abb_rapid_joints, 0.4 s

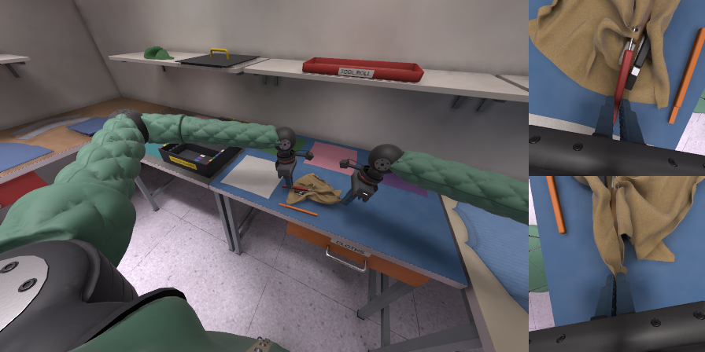R joints 82 43 -89 118 87 -75 -21, 660 -63 802, -2 24 -97, 100 9 0, 2. L joints 86 51 -94 118 87 -74 -20, 672 157 791, 1 -19 -98, -100 -5 0, 10. Torso joints 535. Base. Camera 140 35 1303, 69 31 -65, 41 -91 0
T_ROB_R: MoveAbsJ [81.7,43.1,-88.9,117.5,87.3,-75.4,-21.3], vmax, fine, tool0;
T_ROB_R: g_MoveTo 2.3;
T_ROB_L: MoveAbsJ [85.6,51.3,-94.3,118.3,87.3,-73.8,-20.2], vmax, fine, tool0;
T_ROB_L: g_MoveTo 9.8;
Set_torso [535.0];
Set_base [0.0,0.0,0.0];

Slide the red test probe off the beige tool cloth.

T_ROB_R: MoveAbsJ [81.8,43.1,-88.9,117.5,87.4,-75.5,-21.3], vmax, fine, tool0;
T_ROB_R: g_MoveTo 0.0;
T_ROB_L: MoveAbsJ [85.6,51.6,-94.3,118.3,87.4,-74.0,-20.5], vmax, fine, tool0;
T_ROB_L: g_MoveTo 0.5;
